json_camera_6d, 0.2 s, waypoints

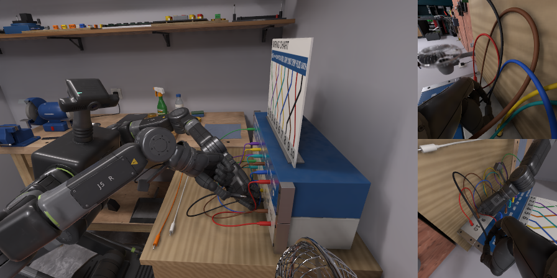R 57 134 518, 76 64 -13, 25 -10 96, 1, tips 18 35 106, 18 57 108, 7 46 63, -11 43 55, -22 42 50. L 162 199 706, 84 49 22, 10 -54 83, 1, tips 18 -35 107, 18 -56 108, 7 -45 63, -10 -43 56, -22 -42 51. Base. Camera 513, -4 -91 -41
{"right": {"position": [0.057, 0.134, 0.518], "rotation": [-0.597, 0.765, 0.240, 0.254, -0.104, 0.962], "gripper": 0.001, "thumb": [0.018, 0.035, 0.106], "index": [0.018, 0.057, 0.108], "middle": [0.007, 0.046, 0.063], "ring": [-0.011, 0.043, 0.055], "little": [-0.022, 0.042, 0.050]}, "left": {"position": [0.162, 0.199, 0.706], "rotation": [-0.525, 0.681, 0.510, 0.103, -0.544, 0.833], "gripper": 0.001, "thumb": [0.018, -0.035, 0.107], "index": [0.018, -0.056, 0.108], "middle": [0.007, -0.045, 0.063], "ring": [-0.010, -0.043, 0.056], "little": [-0.022, -0.042, 0.051]}, "base": [0.000, 0.000, 0.000]}

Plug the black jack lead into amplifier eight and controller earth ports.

{"right": {"position": [0.058, 0.134, 0.518], "rotation": [-0.598, 0.765, 0.240, 0.254, -0.104, 0.962], "gripper": 0.000, "thumb": [0.018, 0.042, 0.102], "index": [0.019, 0.050, 0.104], "middle": [0.007, 0.046, 0.063], "ring": [-0.011, 0.043, 0.055], "little": [-0.022, 0.042, 0.050]}, "left": {"position": [0.169, 0.199, 0.709], "rotation": [-0.523, 0.682, 0.512, 0.093, -0.551, 0.829], "gripper": 0.000, "thumb": [0.021, -0.056, 0.093], "index": [0.023, -0.036, 0.094], "middle": [0.007, -0.045, 0.063], "ring": [-0.010, -0.044, 0.056], "little": [-0.022, -0.042, 0.050]}, "base": [0.000, 0.000, 0.000]}
